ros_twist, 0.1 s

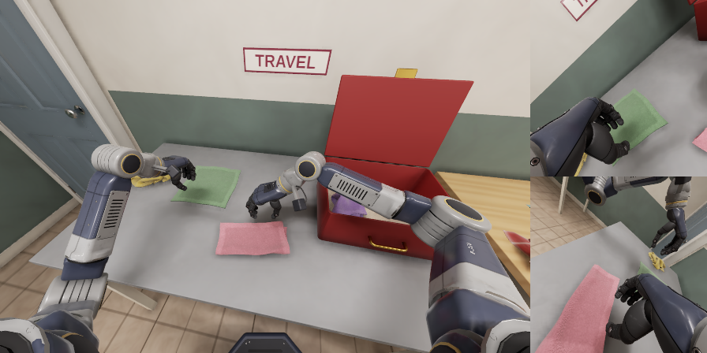R 466 4 918, 0 2 -100, 9 100 2, 46, tips 15 16 124, 21 77 125, 4 78 125, -12 78 122, -28 80 109. L 556 268 982, 13 -3 -99, -96 26 -13, 30, tips 15 -25 124, 21 -69 126, 4 -69 125, -12 -70 122, -27 -72 109. Base. Head 0 42. Camera 118 1 1406, 74 0 -67, 0 -100 0

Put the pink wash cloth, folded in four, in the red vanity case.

right_twist: {linear: {x: -0.033, y: 0.064, z: -0.084}, angular: {x: 0.00, y: 0.02, z: 0.19}}
right_gripper: {position: 0.046}
right_thumb: {thumb_x: 0.000, thumb_y: 0.000, thumb_z: 0.000}
right_index: {index_x: 0.000, index_y: 0.000, index_z: 0.000}
right_middle: {middle_x: 0.000, middle_y: 0.000, middle_z: 0.000}
right_ring: {ring_x: 0.000, ring_y: 0.000, ring_z: 0.000}
right_little: {little_x: 0.000, little_y: 0.000, little_z: 0.000}
left_twist: {linear: {x: 0.000, y: 0.000, z: 0.000}, angular: {x: 0.00, y: 0.00, z: 0.00}}
left_gripper: {position: 0.029}
left_thumb: {thumb_x: 0.000, thumb_y: 0.000, thumb_z: 0.000}
left_index: {index_x: 0.000, index_y: 0.000, index_z: 0.000}
left_middle: {middle_x: 0.000, middle_y: 0.000, middle_z: 0.000}
left_ring: {ring_x: 0.000, ring_y: 0.000, ring_z: 0.000}
left_little: {little_x: 0.000, little_y: 0.000, little_z: 0.000}
cmd_vel: {linear: {x: 0.000, y: 0.000}, angular: {z: 0.00}}
head: {pan: 0.00, tilt: 0.00}
